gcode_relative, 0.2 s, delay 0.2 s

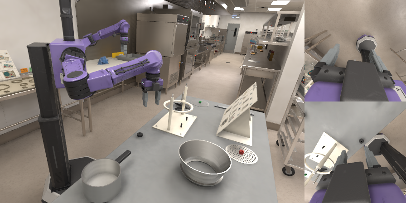R 411 -471 221, 1 1 -100, -100 -7 -1, 56. L 465 360 358, 0 0 -100, 0 -100 0, 94. Base. Camera 100 -1220 567, 36 85 -38, 93 -36 6

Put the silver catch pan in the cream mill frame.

T1 G91 G1 X-38.9 Y-35.0 Z-17.9 A0.2 B0.0 C-11.3 S56.0
